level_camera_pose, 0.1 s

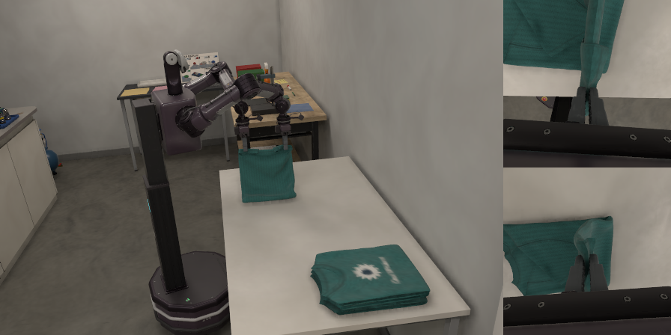R 109 810 1997, 1 99 -14, 10 -14 -99, 7. L -91 797 1980, 1 99 -13, 10 -13 -99, 5. Base. Camera 1048, -3 41 91, 100 7 0
R527702749501599486510486401007 L477699745501599487510487401005 B500500500

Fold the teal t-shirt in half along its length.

R527702747501599486509486401006 L477699742502599487510487401000 B503510501
